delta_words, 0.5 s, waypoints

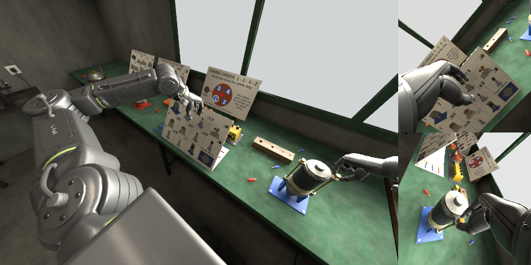R 467 414 214, 0 100 0, -29 1 96, 3, tips 13 27 105, 13 51 106, 6 36 62, -8 34 55, -18 33 50. L -19 346 454, 0 100 0, -76 0 -65, 33, tips 12 -16 105, 20 -62 105, 5 -63 106, -8 -34 55, -18 -33 50. Base. Camera 663, 0 70 71, 100 0 0

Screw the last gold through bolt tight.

R near 1 cw 43 close 3t502514496i503484495m500500496r500500497l500500498 L right 0 tipaway 0 open 1t500500500i500500500r500500499l500500500 B500500500
